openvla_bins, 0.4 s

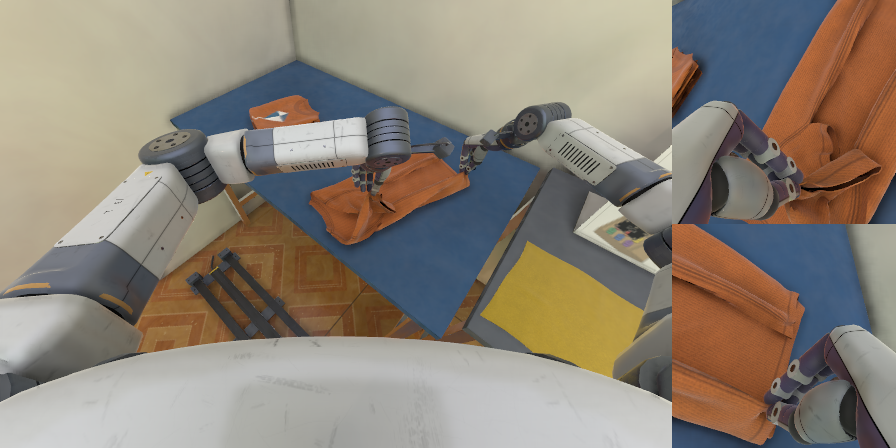R 391 -165 705, 4 63 78, -31 -73 61, 0, tips 15 42 125, 22 51 126, 6 51 126, -13 47 122, -27 49 109. L 94 -86 576, 0 64 77, -2 77 -64, 0, tips 14 -42 125, 21 -49 125, 4 -52 125, -12 -47 122, -28 -48 110. Base. Head 0 57. Camera 564, 0 -54 -84

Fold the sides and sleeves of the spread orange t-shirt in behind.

121 116 138 121 130 127 0 128 128 128 128 128 128 128 128 128 128 128 128 128 128 128 113 111 157 120 126 125 0 128 128 128 128 128 128 128 128 128 128 128 128 128 128 128 128 128 128 128 128
